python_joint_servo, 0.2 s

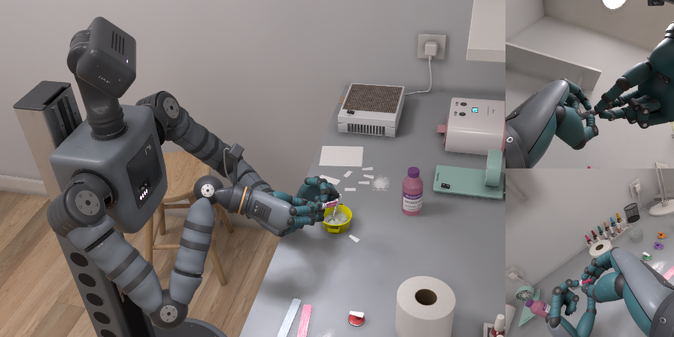R joints 39 11 -46 128 -10 -92 115, 489 21 207, 61 68 -41, 74 -67 0, 0, tips 13 40 124, 24 55 125, 6 55 125, -10 43 56, -22 42 51. L joints 24 28 -47 91 51 48 13, 514 37 199, 68 -70 22, -16 -43 -89, 2, tips 17 -34 106, 19 -58 109, 6 -44 65, -10 -42 58, -21 -41 53. Torso joints 605. Camera 768 -909 1041, -32 74 -60, 94 32 -11
right.servo_j([0.674, 0.191, -0.796, 2.237, -0.170, -1.607, 2.008])
right.gripper.move(0.000)
right.move_thumb(0.013, 0.040, 0.124)
right.move_index(0.024, 0.055, 0.125)
right.move_middle(0.006, 0.055, 0.125)
right.move_ring(-0.010, 0.043, 0.056)
right.move_little(-0.022, 0.042, 0.051)
left.servo_j([0.427, 0.481, -0.823, 1.596, 0.896, 0.833, 0.223])
left.gripper.move(0.002)
left.move_thumb(0.017, -0.034, 0.106)
left.move_index(0.019, -0.058, 0.109)
left.move_middle(0.006, -0.044, 0.065)
left.move_ring(-0.010, -0.042, 0.058)
left.move_little(-0.021, -0.041, 0.053)
torso.move(0.605)

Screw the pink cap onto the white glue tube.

right.servo_j([0.675, 0.191, -0.797, 2.235, -0.171, -1.605, 2.009])
right.move_thumb(0.016, 0.048, 0.121)
right.move_index(0.023, 0.052, 0.124)
right.move_middle(0.006, 0.052, 0.124)
right.move_ring(-0.010, 0.042, 0.057)
left.servo_j([0.427, 0.480, -0.822, 1.597, 0.897, 0.831, 0.222])
left.gripper.move(0.000)
left.move_thumb(0.018, -0.037, 0.105)
left.move_index(0.019, -0.053, 0.107)
left.move_middle(0.006, -0.044, 0.066)
